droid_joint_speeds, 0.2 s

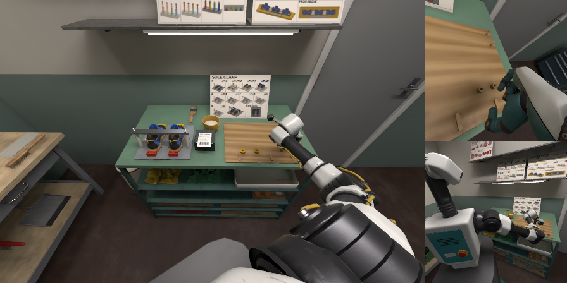R joints 2 55 79 21 -75 74, 371 -671 104, -2 3 -100, 23 -97 -3, 22, tips 17 21 107, 17 72 108, 6 43 74, -10 40 66, -21 39 59. Torso joints 455. Base. Head -30 45. Camera 61 -47 710, 61 -35 -71, -50 -87 0

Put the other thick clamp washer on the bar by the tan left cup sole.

[-0.28, 0.32, -0.47, 0.30, 0.38, 0.32, 0.77, 0.000, 0.000, 0.000, 0.000, 0.000, 0.000, 0.000, 0.000, 0.000, 0.000, 0.000, 0.000, 0.000, 0.000, 0.000, 0.000, 0.000, 0.000, 0.00, 0.00, 0.00]
